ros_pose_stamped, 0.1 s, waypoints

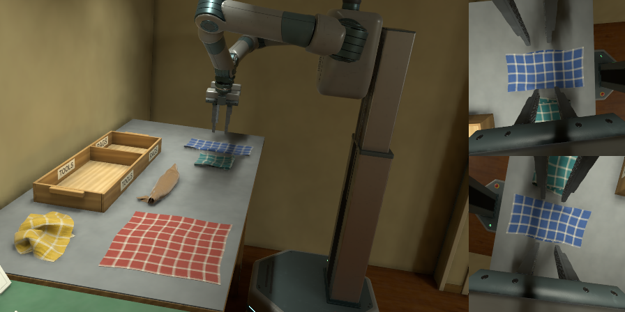R 496 -162 101, -1 13 -99, 100 7 0, 39. L 485 -26 99, 0 -12 -99, -100 -7 0, 39. Base. Camera 253 1677 604, 9 -94 -34, -99 -13 10
right_pose: {position: {x: 0.4959, y: -0.1620, z: 0.1007}, orientation: {x: -0.681, y: -0.729, z: -0.045, w: 0.046}}
right_gripper: {position: 0.0392}
left_pose: {position: {x: 0.4847, y: -0.0258, z: 0.0993}, orientation: {x: 0.730, y: -0.681, z: 0.043, w: 0.043}}
left_gripper: {position: 0.0393}
base: {forward: 0.0000, left: 0.0000, turn_left: 0.000}

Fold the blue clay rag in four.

right_pose: {position: {x: 0.4904, y: -0.1626, z: 0.0982}, orientation: {x: -0.708, y: -0.702, z: -0.048, w: 0.050}}
left_pose: {position: {x: 0.4908, y: -0.0300, z: 0.0969}, orientation: {x: 0.703, y: -0.707, z: 0.050, w: 0.049}}
base: {forward: 0.0000, left: 0.0007, turn_left: 0.000}
